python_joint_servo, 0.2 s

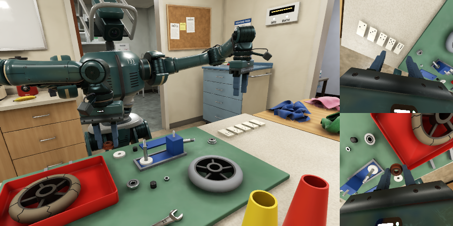R joints 102 38 -98 104 -80 88 -94, 442 -139 111, 0 0 -100, -36 -93 0, 33. L joints 107 64 -90 90 -82 105 -137, 463 385 194, 0 0 -100, 27 -96 0, 56. Torso joints 380. Base. Camera 970 -215 360, -83 46 -31, 49 87 -5
right.servo_j([1.789, 0.663, -1.703, 1.822, -1.402, 1.533, -1.633])
right.gripper.move(0.033)
left.servo_j([1.876, 1.120, -1.577, 1.574, -1.433, 1.836, -2.392])
left.gripper.move(0.056)
torso.move(0.380)
base.move(0.000, 0.000, 0.000)

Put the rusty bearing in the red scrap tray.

right.servo_j([1.790, 0.814, -1.749, 1.904, -1.432, 1.507, -1.610])
right.gripper.move(0.000)
left.servo_j([1.878, 1.120, -1.577, 1.573, -1.433, 1.837, -2.392])
torso.move(0.379)
